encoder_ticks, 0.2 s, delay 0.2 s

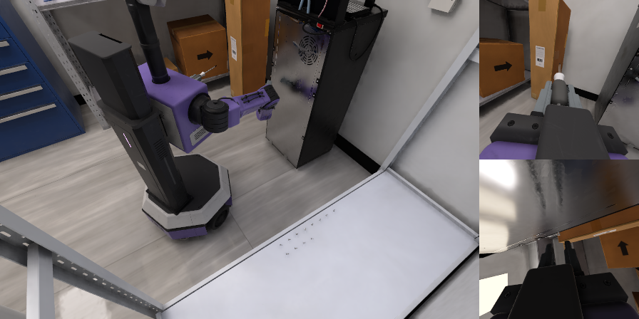R joints 83 12 35 62 -75 89 73, 708 -90 540, 84 41 37, 18 43 -88, 23. L joints 26 83 108 132 -75 73 -82, 488 300 558, 100 0 0, 0 -100 -5, 29. Torso joints 364. Base. Camera -403 -727 1312, 51 41 -76, 60 -80 -3
2993,2189,2442,2757,1191,3062,2883,23,2342,2997,3278,3554,1192,2874,1118,29,364,0,0,2048

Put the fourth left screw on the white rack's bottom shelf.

2984,2175,2448,2732,1198,3059,2888,23,2342,2996,3278,3553,1190,2874,1119,20,364,0,0,2048
